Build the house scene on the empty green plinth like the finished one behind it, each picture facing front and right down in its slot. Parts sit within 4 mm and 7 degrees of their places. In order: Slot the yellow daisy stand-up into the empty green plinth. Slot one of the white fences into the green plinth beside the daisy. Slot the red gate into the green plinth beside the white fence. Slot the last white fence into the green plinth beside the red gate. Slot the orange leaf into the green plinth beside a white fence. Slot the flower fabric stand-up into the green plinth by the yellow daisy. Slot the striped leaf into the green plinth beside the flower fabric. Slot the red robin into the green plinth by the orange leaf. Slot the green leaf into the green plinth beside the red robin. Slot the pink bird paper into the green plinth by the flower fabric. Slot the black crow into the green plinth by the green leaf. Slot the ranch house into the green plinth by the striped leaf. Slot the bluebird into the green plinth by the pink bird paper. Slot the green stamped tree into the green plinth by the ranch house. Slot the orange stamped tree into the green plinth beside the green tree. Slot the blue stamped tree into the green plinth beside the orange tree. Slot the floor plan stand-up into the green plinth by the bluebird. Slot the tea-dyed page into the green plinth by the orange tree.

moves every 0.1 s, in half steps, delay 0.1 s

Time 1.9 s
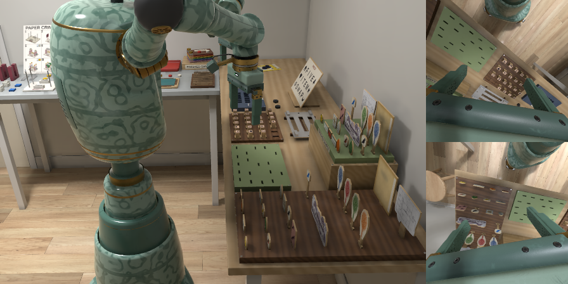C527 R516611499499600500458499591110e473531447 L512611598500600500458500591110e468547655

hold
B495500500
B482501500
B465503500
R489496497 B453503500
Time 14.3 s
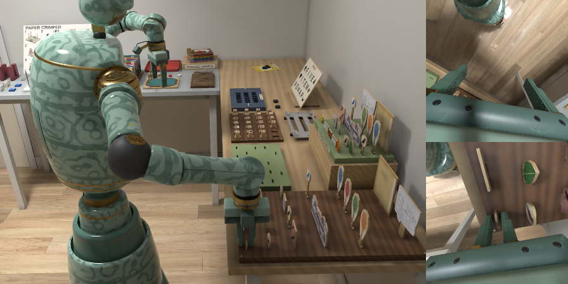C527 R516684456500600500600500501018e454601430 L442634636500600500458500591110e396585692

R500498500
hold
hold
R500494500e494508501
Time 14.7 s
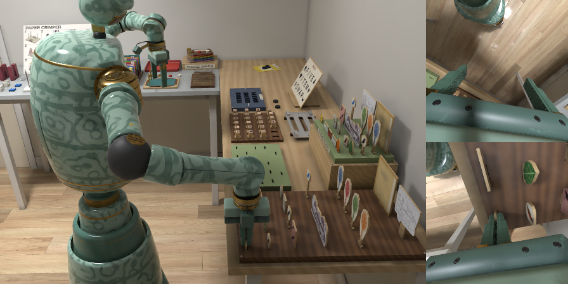C527 R516684457500600500600500501003e454601430 L442634636500600500458500591110e396585692

R500470500
R499440502
R498414509
R500406525
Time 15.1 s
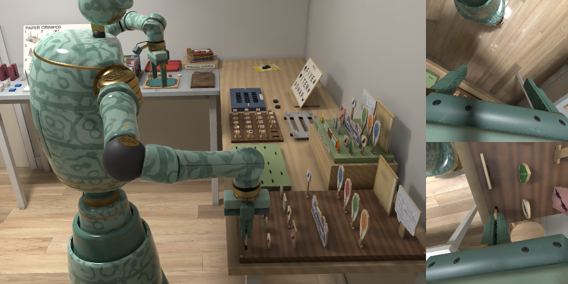C527 R516673457501600500600499501003e451601429 L442634636500600500458500591110e396584692

R501428560e517492502
R501464593e544496512
R501488611e563494519
R500498615e572490523
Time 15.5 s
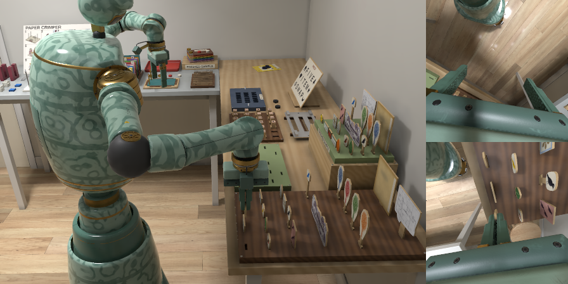C527 R516663471500600499600500501003e454600430 L442634636500600500458500591110e396585692

R500500614
R500502615
R500504615
R500506615
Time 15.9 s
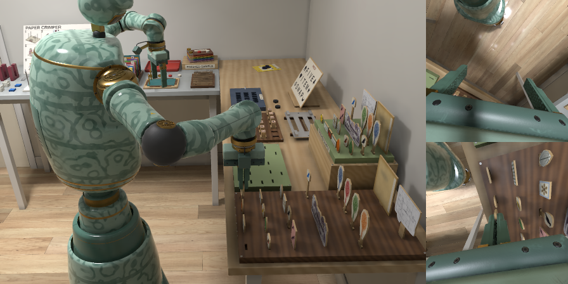C527 R516663494500600499600500501003e471597436 L442634636500600500458500591110e396584692

R500508614e588478564
R500510615
R500512615
R498514616502500501500
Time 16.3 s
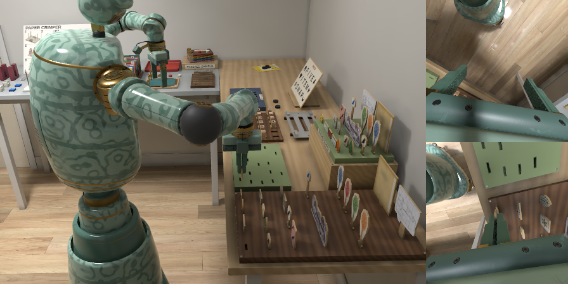C527 R516665518500600499600500501003e490593450 L442634636500600500458500591110e396584692

R500512614
R500512614
R500512614
R502514615
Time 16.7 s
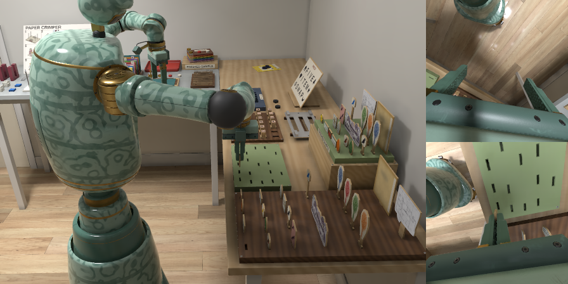C527 R516668541499600499600501501003e505593470 L442634636500600500458500591110e396584692

R502514615
R500514615
R500512614
R500512614
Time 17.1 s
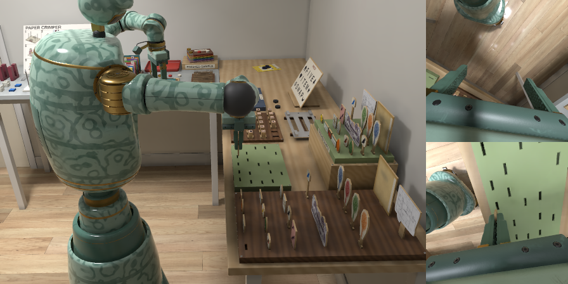C527 R516672568499600499600501501003e513597498 L442634636500600500458500591110e396584692

R502514613
R500516607
R501518586
R501518562
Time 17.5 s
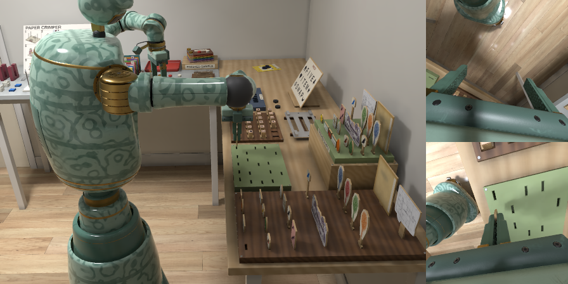C527 R516675589499600499600501501003e512601520 L442634636500600500458500591110e396584692

R501512531
hold
hold
hold
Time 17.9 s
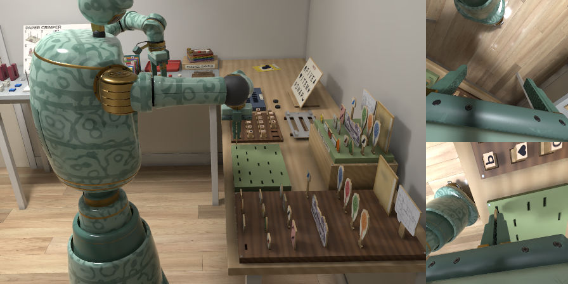C527 R516676593499600500600501501003e511602523 L442634636500600500458500591110e395584692

R501516498
R501530498
R501530498
R500520498
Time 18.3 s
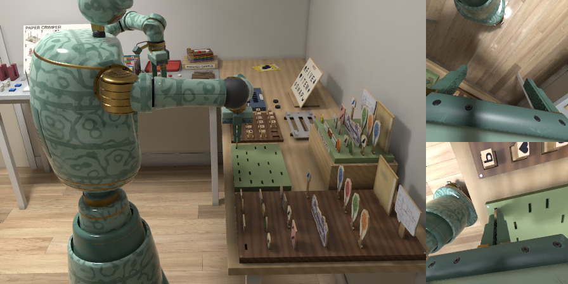C527 R516681593499600500600501501003e510605524 L442634636500600500458500591110e395584692

R500516498
R500522498
R500514500
hold
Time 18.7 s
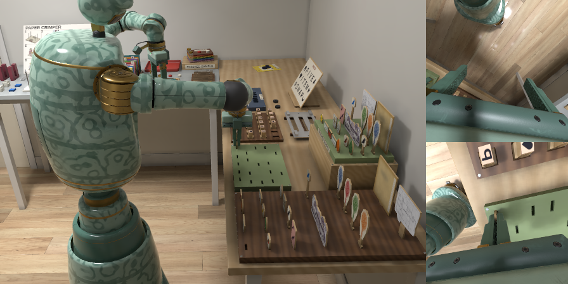C527 R516684593499600500600501501003e510606524 L442634636500600500458500591110e395584692

hold
hold
R500504500500500500515
hold
hold
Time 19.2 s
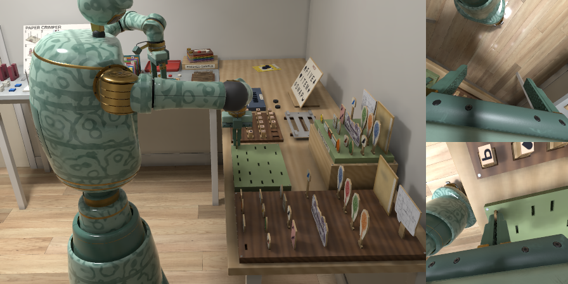C527 R516684593499600500600501500018e510607524 L442634636500600500458500591110e395584692

hold
R499494496
R502472485
R505450470
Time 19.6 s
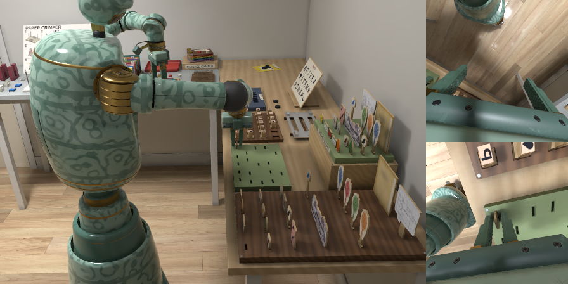C527 R516684593499600500600501501018e510607524 L442634636500600500458500591110e395584692

R510446440
R513458412
R517478395
R517494388500500500503
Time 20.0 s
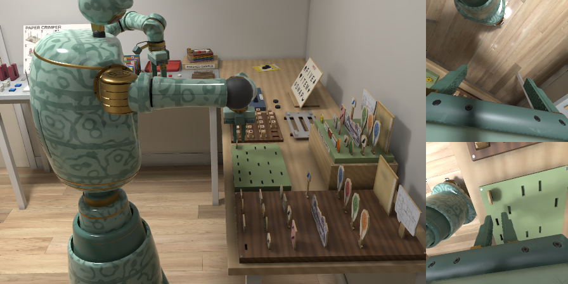C527 R518675581500600500600500501018e513600511 L442634636500600500458500591110e395584692

R517502388
R517504386
R519504386
R517504388
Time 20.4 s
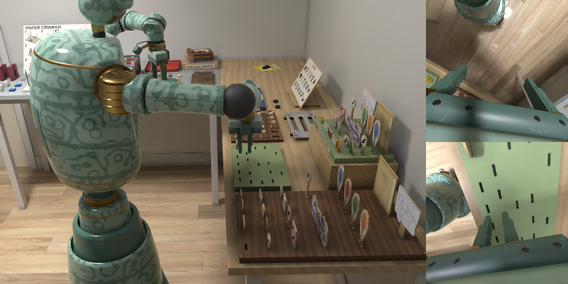C527 R522674555500600501600500501021e510597484 L442634636500600500458500591110e395584692

R517504388
R517504386
R517504388498500500500
R517506388
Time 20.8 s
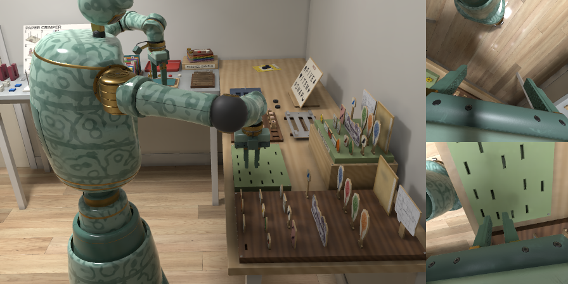C527 R526675532500600501600500501021e502597465 L442634636500600500458500591110e395584692

R517518395
R515530403
R512540431
R506540457
